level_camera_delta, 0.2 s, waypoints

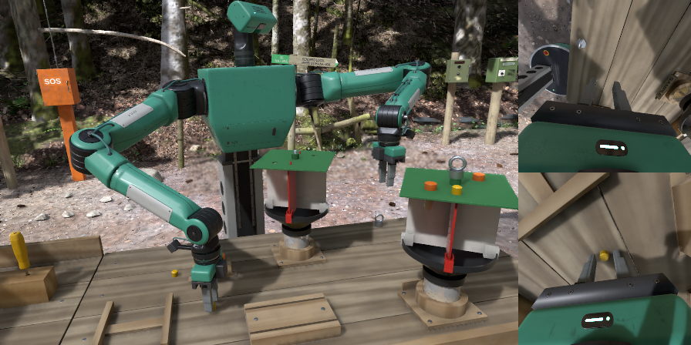R -145 564 750, 0 100 0, 16 0 99, 33. L 396 381 1086, 0 100 0, 26 0 -97, 32. Base. Camera 1368, -1 29 96, 100 4 0

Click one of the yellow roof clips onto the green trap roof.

R501508499 L500500500
